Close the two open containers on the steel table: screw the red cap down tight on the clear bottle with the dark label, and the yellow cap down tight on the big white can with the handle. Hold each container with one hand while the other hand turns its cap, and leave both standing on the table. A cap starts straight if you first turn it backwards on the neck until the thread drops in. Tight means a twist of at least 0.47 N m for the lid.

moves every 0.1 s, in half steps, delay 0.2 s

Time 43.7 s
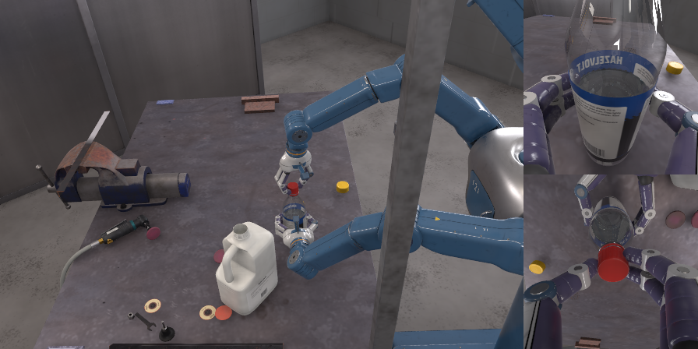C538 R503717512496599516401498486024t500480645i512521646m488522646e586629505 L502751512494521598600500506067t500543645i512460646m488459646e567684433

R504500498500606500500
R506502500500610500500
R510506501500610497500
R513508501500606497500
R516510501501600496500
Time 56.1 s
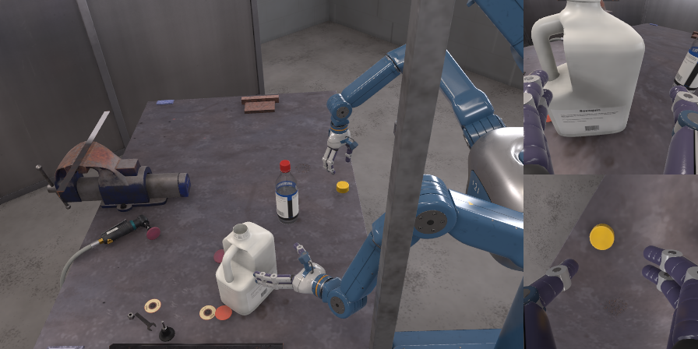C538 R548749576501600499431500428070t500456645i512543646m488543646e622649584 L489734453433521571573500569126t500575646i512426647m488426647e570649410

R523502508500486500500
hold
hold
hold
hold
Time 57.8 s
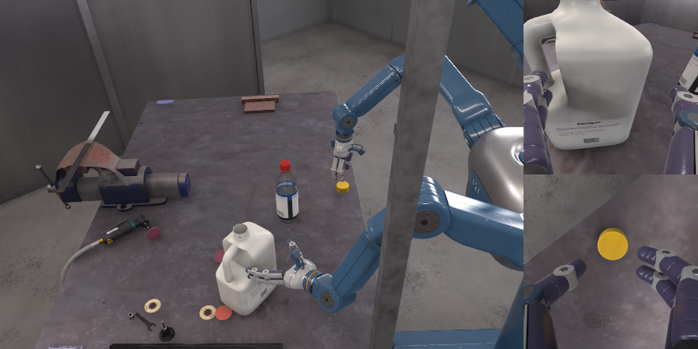C538 R551763577501600499447500415050t500467645i512534646m488534646e620653585 L480736460433521572573500568126t500575646i512426647m488426647e568654415

R517538502 L477502525
R516528501m500501500 L487500518
R516520501 L495498512500502500500
R516510501500500500500 L500498506
R516504501
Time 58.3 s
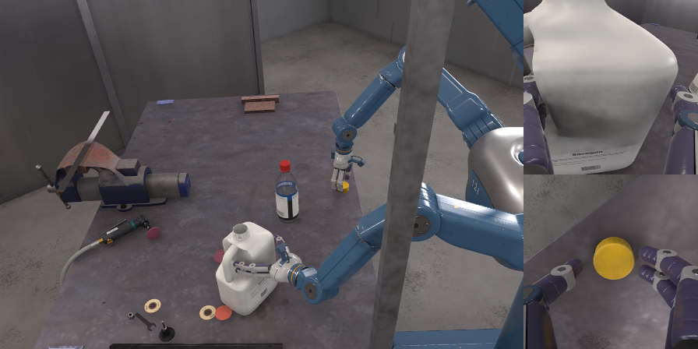C538 R551772577501600500447500415060t500461645i512538647m488538647e612655583 L474737465434521572574500568126t500575646i512426647m488426647e567659418

L507496501
hold
hold
hold
Rt500512500i500488500m500488500 Lt500488500i500512500m500512500
hold
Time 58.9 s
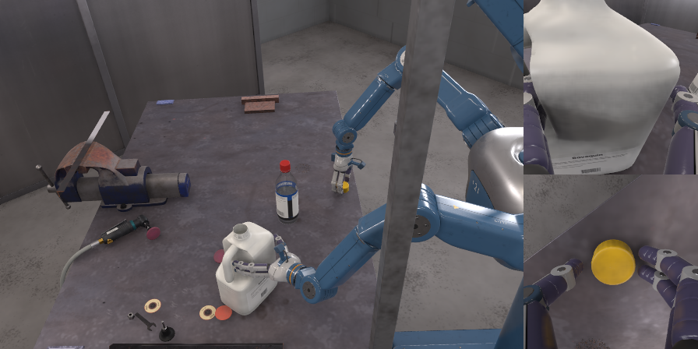C538 R551773577501600500447500415060t500461645i512538647m488538647e611655582 L474737465434521572574500568126t500575646i512426647m488426647e567659418

Rt500512500i500488500m500488500 Lt500489499i500511499m500510499
Rt500503499i500497499m500497499 Lt500493499i500502499m500509499
Rt500515496i500489497m500489497 Lt500495500i500497500m500499500
Rt500527489i500479493m500480493 Lt500492503i500511502m500509502
Rt500534485i500474491m500474491 Lt500477504i500524503m500520503
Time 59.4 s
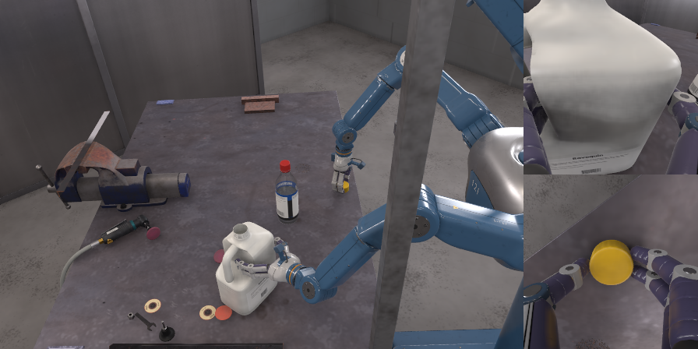C538 R551773577501600500447500415040t500471645i512528647m488528647e611655582 L474737466434521572574500568109t500562645i512434646m488437646e567659418

Rt500532486 Lt500465502i500533502m500532502
Rt500532486i500472490m500473491 Li500531502
R516496504 Lt500463499i500532501m500532500
hold
hold
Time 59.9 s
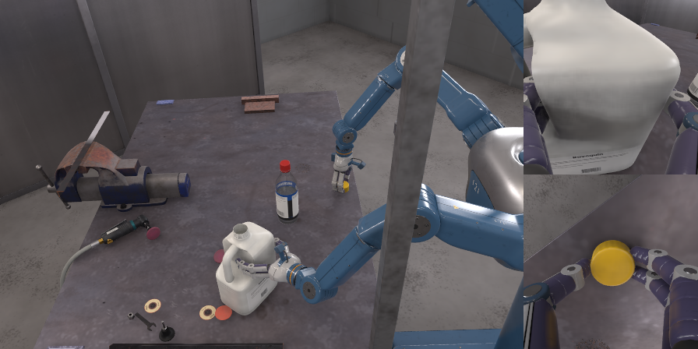C538 R551773577501600500447500415038t500473645i512528646m488528646e611655582 L474737465434521572574500568105t500561647i512437647m488440647e567659418

hold
R514486499 L512498505
R511478497 L519498509501504501500
R505464491 L533498514501508501500
R499450483500496500500 L546498521500512500500
R489440471500492500500 L556498525500516500500
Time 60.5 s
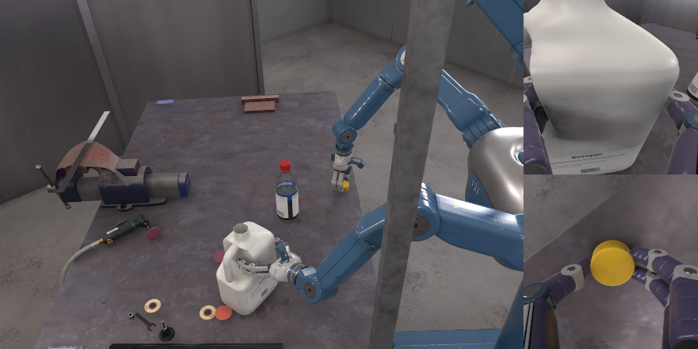C538 R550770576501600500447500415038t500473645i512528646m488528646e612653582 L477737467435521573575500566105t500560647i512437647m488439647e567658419

R477434457499488499500 L563498529500518500500
R465434446499484501500 L563498529500518500500
R456436438499480501500 L562498530500518500500
R455436434499480504500 L562498530500516500500
R453436433499480504500 L562498530500516500500
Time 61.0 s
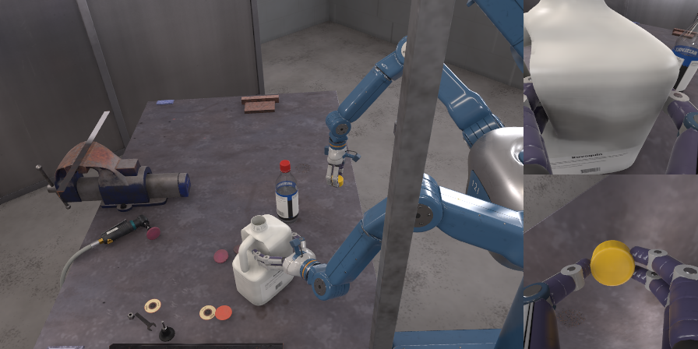C538 R541755565500600500457500410038t500473645i512528646m488528646e604639568 L489737473445521581583500556105t500560647i512437647m488439647e570654423

R451434433500478506500 L559498527500516500500
R452434431499478507500 L549498524501514501500
R452434431498478509500 L536498517501512501500
R452434431498480509500 L526498513500508500500
R453434433499480507500
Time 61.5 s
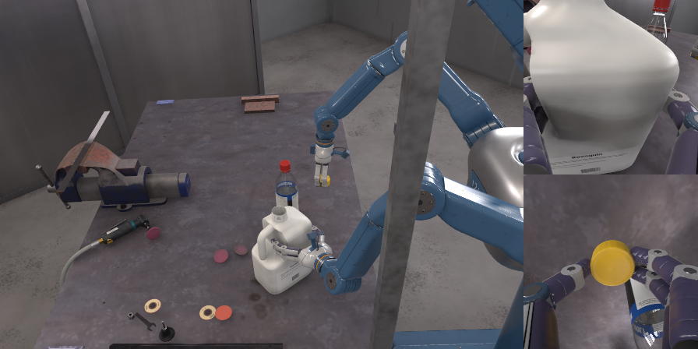C538 R527738546496600500476499403038t500473645i512528646m488528646e597626544 L502737479455521587589500546105t500560647i512437647m488439647e572652428

R453432433498478509500 L510498504
R453432433498478509500
R455434431498478509500
R453434427499478510500
R453438427499478510500
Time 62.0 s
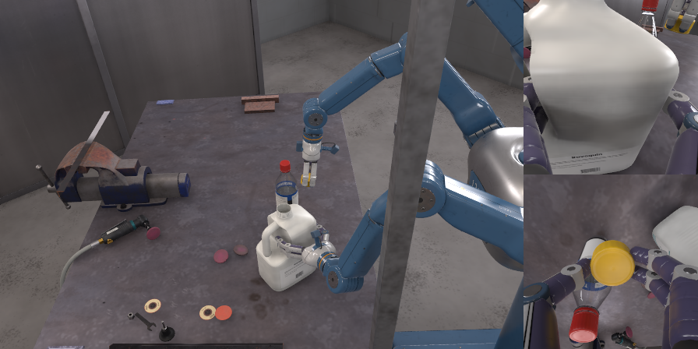C538 R513721527489599499495498400038t500473645i512528646m488528646e595621523 L504737480457521588590500544105t500560647i512437647m488439647e572652428

R453438424496476510500
R455442425498476509500 Li500534501m500534500
R454444423498476509500
R457448420498476509500
R463456425499480507500
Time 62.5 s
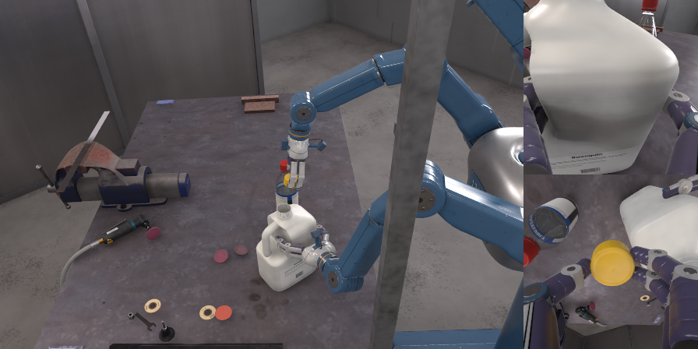C538 R499705507482598496516499401038t500473645i512528646m488528646e592623508 L504737480457521588590500544105t500560647i512437647m488439647e572652428

R469466436499482507500
R481478455499488504500
R492486471499492504500
R502492486
R507496495
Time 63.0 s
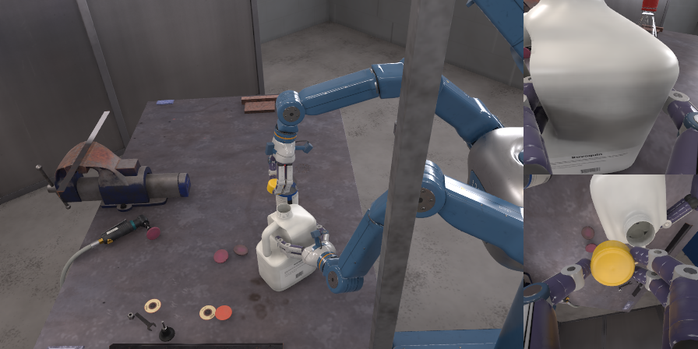C538 R489696490479597493531500405038t500473645i512528646m488528646e588629501 L504737480457521588590500544105t500560647i512437647m488439647e572652428

hold
hold
hold
hold
R513502495501500496500
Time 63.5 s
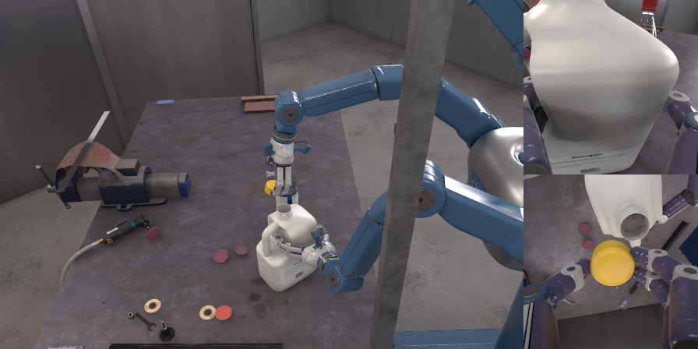C538 R489696489478597492532500405038t500473645i512528646m488528646e588629501 L504737480457521588590500544105t500560647i512437647m488439647e572652428

R517508491502500491500
R525524485505498483500
R535536480506498473500
R540546477507498469500
R543550480509498470500
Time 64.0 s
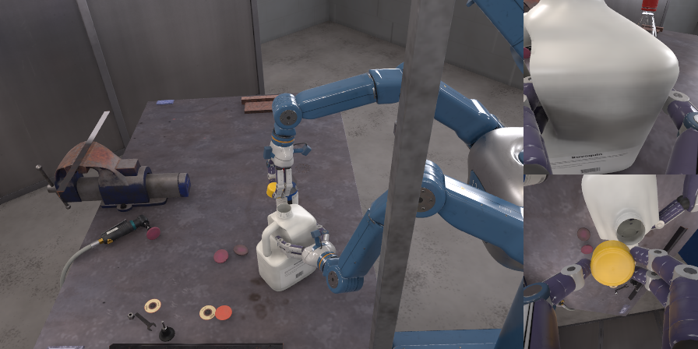C538 R491699487486599495533499405038t500473645i512528646m488528646e583634499 L504737480457521588590500544105t500560647i512437647m488439647e572652428

R541548491505492477500
R538544500502484486500
R535538503501476490500
R533534503500470492500
R531530504500468492500
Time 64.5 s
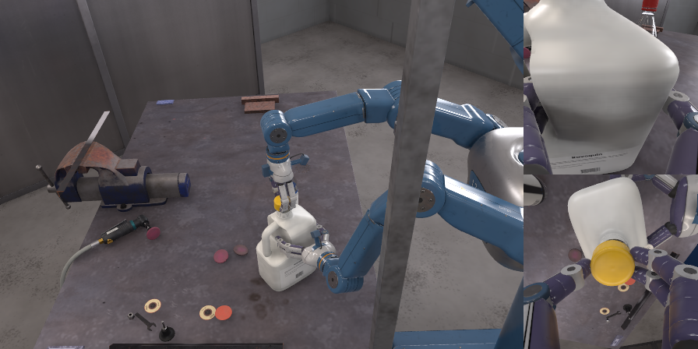C538 R494706483502600499544499410038t500473645i512528646m488528646e578643496 L504737480457521588590500544105t500560647i512437647m488439647e572652428

R530530506501466493500
R530530506500466494500
R531528504500466494500
R528526505500468494500
R528526505500474494500
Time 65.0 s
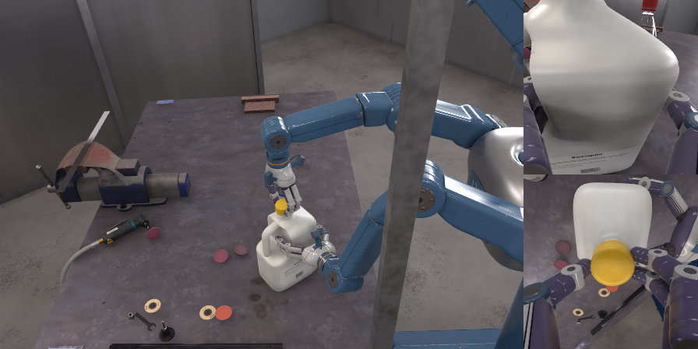C538 R494709483503600500567498426038t500473645i512528646m488528646e578644496 L504737480457521588590500544105t500560647i512437647m488439647e572652428

R530524506500482494500
R528520505500488494500
hold
hold
hold
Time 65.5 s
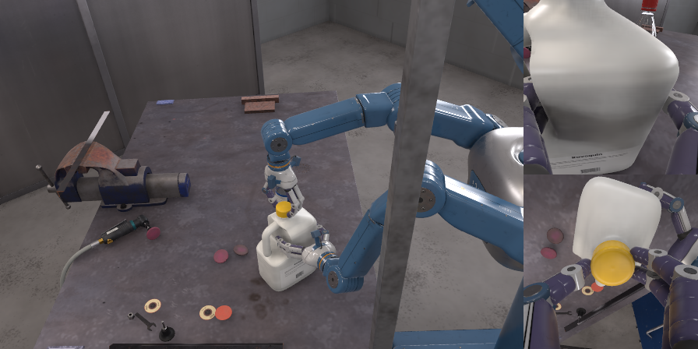C538 R494710482502600500580498440038t500473644i512528646m488528646e578644496 L504737480457521588590500544105t500560647i512437647m488439647e572652428

hold
R530520506501516493500
R530522506504542493500
R530524506504570493500
R529524507505592494500
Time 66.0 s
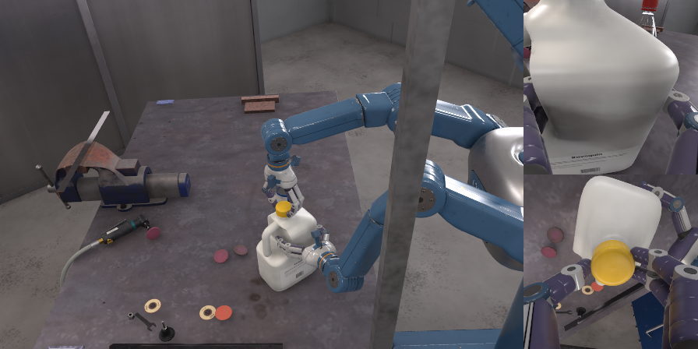C538 R494710482502600500575498434038t500473644i512528646m488528646e578644496 L504737480457521588590500544105t500560647i512437647m488439647e572652428

R529522507504604496500
R527522506504610496500
R527520506504610493500
R527520506504610493500
R527522506505612494500
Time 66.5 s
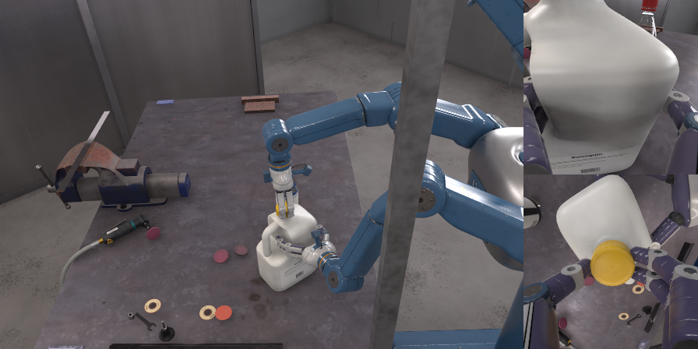C538 R494711483502600500496500400038t500473645i512528646m488528646e578643496 L504737480457521588590500544105t500560647i512437647m488439647e572652428

R530522506505610494500
R530522506504610493500 Lt500466499m500535500
R528522505504612493500
R528524505505610491500
R528524505505610491500
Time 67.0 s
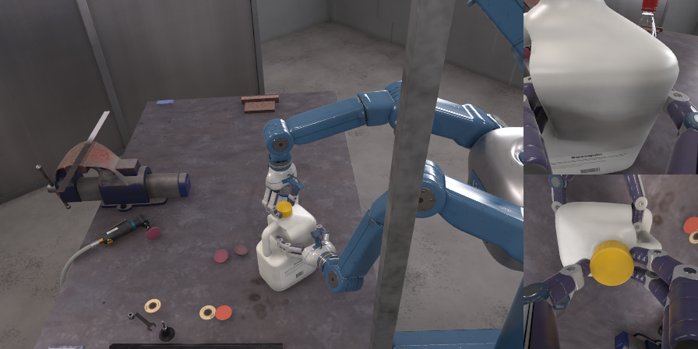C538 R494711482501600499413501451038t500472645i512527646m488527646e579642496 L504737480457521588590500544105t500560647i512437647m488439647e572652428

R528524505504610493500
R528524505505610494500
R527524503504610493500
R526524505504610493500
R526522505504606493500
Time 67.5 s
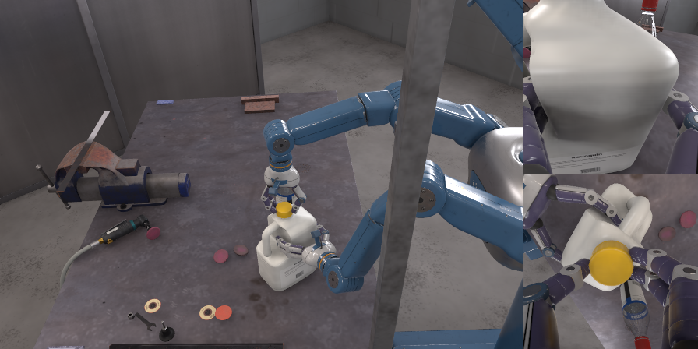C538 R495711482501600500412501548038t500472645i512527646m488527646e579642495 L504737480457521588590500544105t500560647i512437647m488439647e572652428

R527522503504594493500
R526522505503584494500
R526520505503574494500
R524520503503560494500
R524518503501550493500
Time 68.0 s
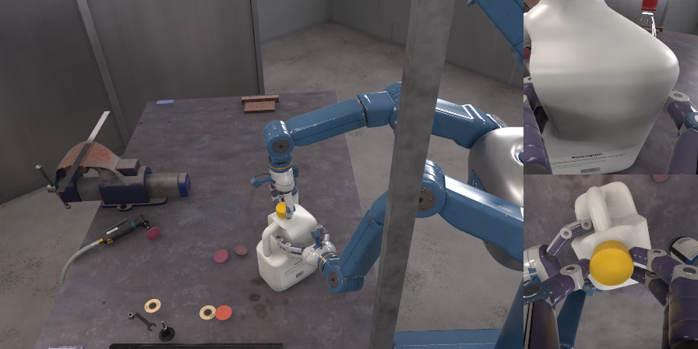C538 R495711482502600500481500598038t500472645i512527646m488527646e578643495 L504737480457521588590500544105t500560647i512437647m488439647e572652428

R526518505501540493500
R526520505503532494500
R527520503503528494500
R528520505501526493500
R527522506501526493500
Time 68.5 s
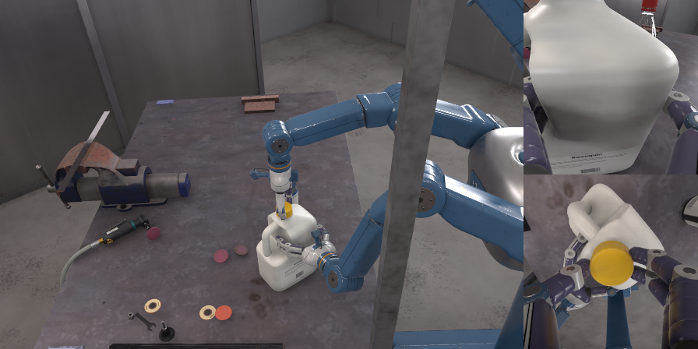C538 R494711482502600500519499598038t500472645i512527646m488527646e578644495 L504737480457521588590500544105t500560647i512437647m488439647e572652428

R527524506501524493500
R527524503501526493500
R527524503501526493500
R526524505501526493500
R526524505501526493500
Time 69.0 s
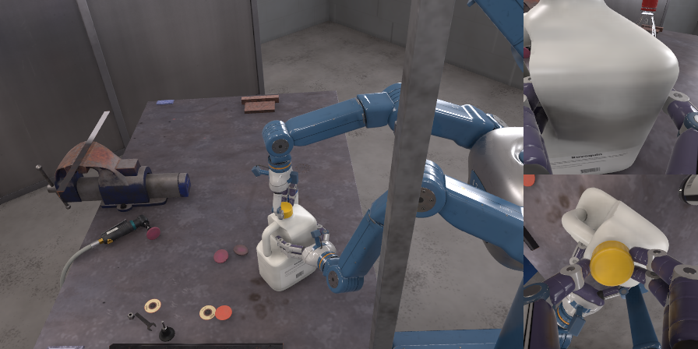C538 R494711482502600500541499591038t500472645i512527646m488527646e578644495 L504737480457521588590500544105t500560647i512437647m488439647e572652428

R526524505501526493500
R526524505503526494500
R526524505503526494500
R526524505501526493500
R526524505501524493500
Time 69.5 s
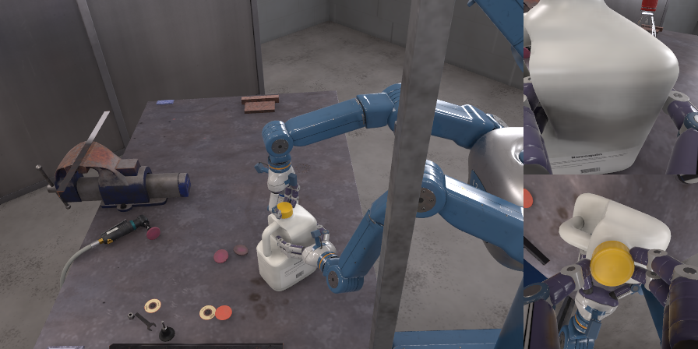C538 R494711482502600501560499580038t500473644i512527646m488528646e578644495 L504737480457521588590500544105t500560647i512437647m488439647e572652428

R527524506501518493500
R527524506500514494500
R527522506500512494500
R526522505501512493500
R526522505501514493500
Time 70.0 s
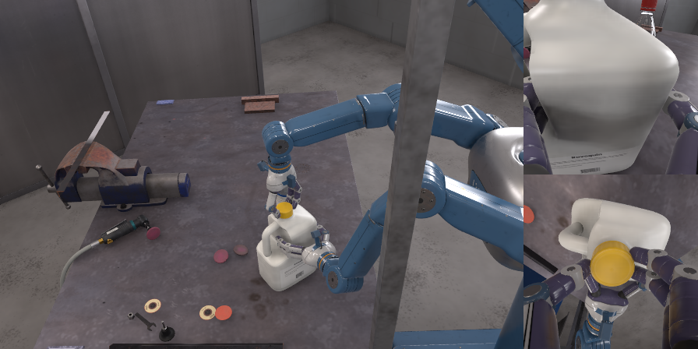C538 R494711482502600500570499571038t500473644i512527646m488528646e578643495 L505737480458521588590500543105t500560647i512437647m488439647e572652428

R526520505500514494500
R526516505501498496500 L504498498500500500500
hold
hold
hold
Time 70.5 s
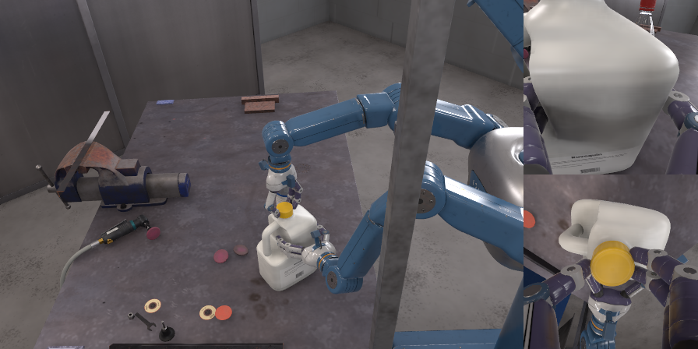C538 R494711482501600501571498571038t500473644i512527646m488528646e578643495 L504737480459521589591500542105t500560647i512437647m488439647e572652427

hold
R526514505501500496500
hold
hold
hold
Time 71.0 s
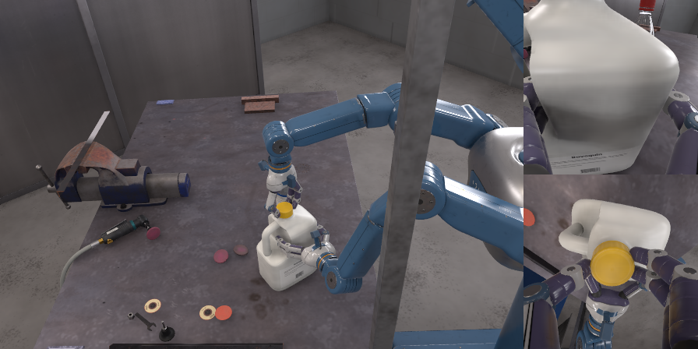C538 R494711482501600501571498571038t500473644i512527646m488528646e579643495 L504737480459521589591500542105t500560646i512437647m488439647e572652427

Rt500529489i500475491m500475491 Lt500470500i500530501m500532500
R526516505t500513496i500488497m500488497 Lt500486502i500514502m500514502
Rt500499500i500501500m500501500 Lt500501500i500499500m500499500
Rt500498500i500502500m500503500 Lt500502500i500497500m500497500
Rt500496500i500504500m500504500 Lt500504500i500495500m500496500
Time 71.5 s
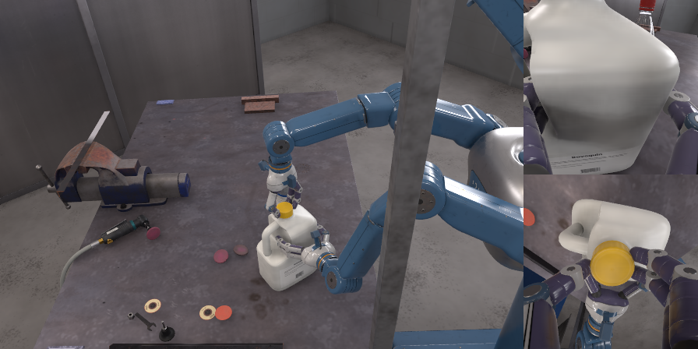C538 R494711482501600501571498571040t500472644i512528646m488528647e579643495 L504737480459521589591500542107t500562646i512436647m488438647e572652427

Rt500487500i500513500m500513500 L504498501t500513499i500491500m500489500
Rt500481500i500518500m500516500 Lt500513499m500489500
R524514503t500485501i500513500m500513500 Lt500509499m500493499
Rt500493501m500506500 Lt500502500
hold
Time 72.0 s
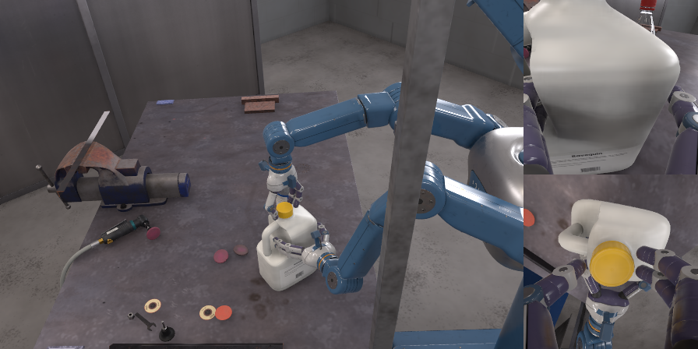C538 R494711482501600501571498570068t500457645i512542647m488541647e579643495 L504737480458521588590500543126t500575645i512426646m488426647e572652427

Rt500501500
R526516505500502494500
hold
R527512506500502492500 L507496501
R527504506 L508496497
R529490507500500494500 L512496490
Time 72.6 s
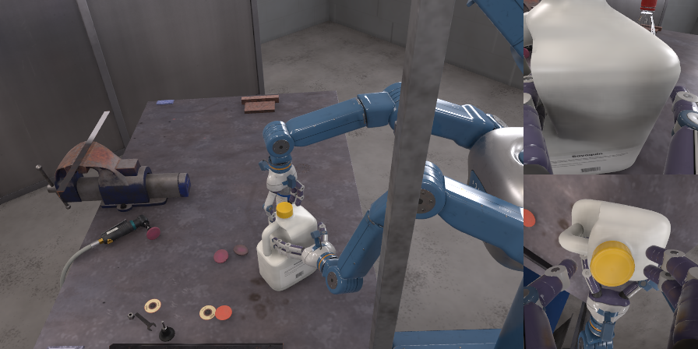C538 R494711482502600501572498570074t500454645i512545647m488545647e578643495 L505737480458521588590500543126t500575646i512426647m488426646e572652427

R531478507499500499500 L519494479
R533464511493500505500 L528490466
R535450518488500513500 L536486455
R544450529481500521500 L538488453
R552456538476500526500 L534490458
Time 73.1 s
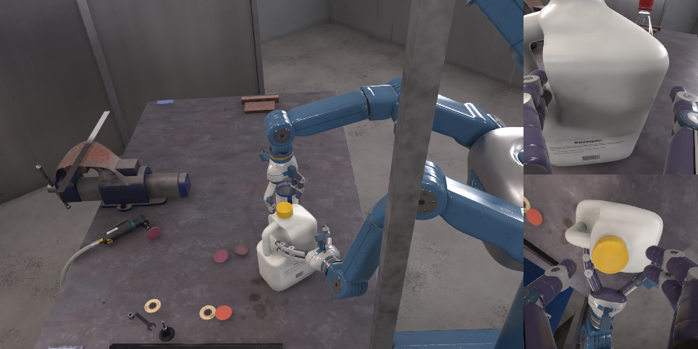C538 R495701484497600496572505569074t500454645i512545647m488545647e585633497 L508736474458521588590500543126t500575646i512426647m488426646e572648422

R547456538474500528500 L528492469
R542462534477500525500 L519494479
R532472527482500519500 L509496490
R522482518489500512500
R514490508495500506500
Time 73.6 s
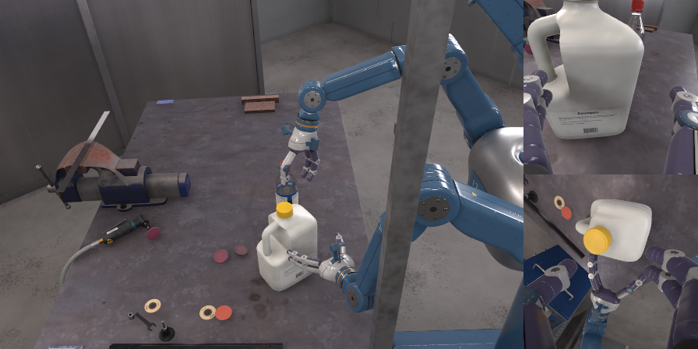C538 R506690493473593474567537564074t500454645i512545647m488545647e606614507 L515734465458521588590500543126t500575646i512426647m488426646e572645414

hold
hold
hold
hold
hold
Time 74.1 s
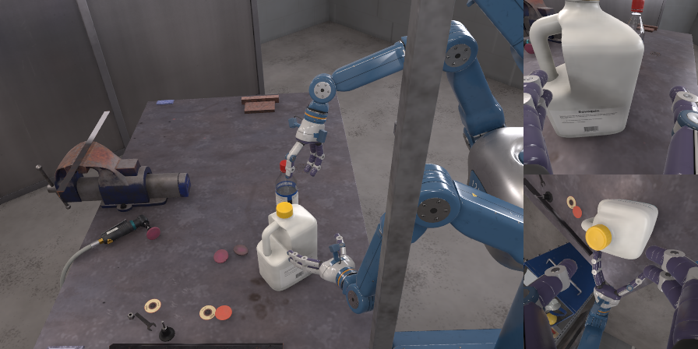C538 R507689494471591472566540563074t500454645i512545647m488545647e608612509 L515734464458521588590500543126t500575646i512426647m488426646e572645414

hold
hold
hold
hold
hold
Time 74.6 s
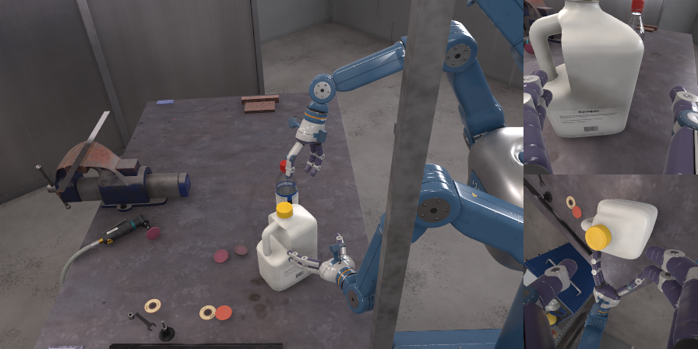C538 R507689494471592472566540563074t500454645i512545647m488545647e608612508 L515734464458521588590500543126t500575646i512426647m488426646e572645414

hold
hold
hold
hold
hold
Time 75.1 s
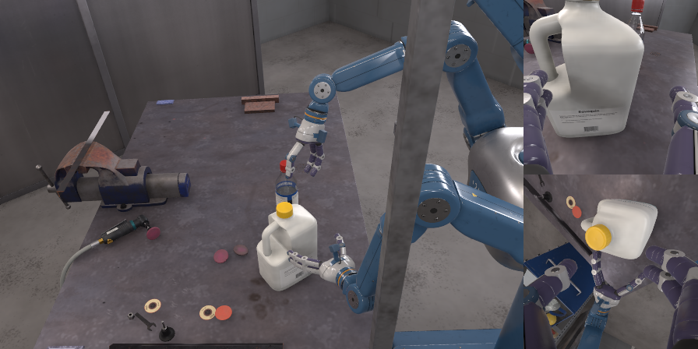C538 R507689494471592472566540563074t500454645i512545647m488545647e608612508 L515734464458521588590500543126t500575646i512426647m488426646e572645414

done
